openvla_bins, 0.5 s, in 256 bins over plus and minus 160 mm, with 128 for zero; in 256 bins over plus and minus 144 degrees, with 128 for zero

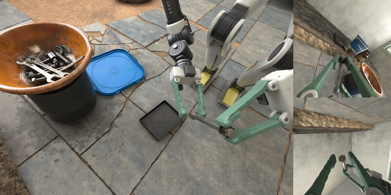R 138 46 443, 2 86 -50, 99 6 15, 44. L 166 63 294, -87 48 -9, -47 -87 -15, 22. Camera 747, 8 -55 -83

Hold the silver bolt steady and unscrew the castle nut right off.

129 128 126 128 128 128 7 128 128 128 128 128 128 0
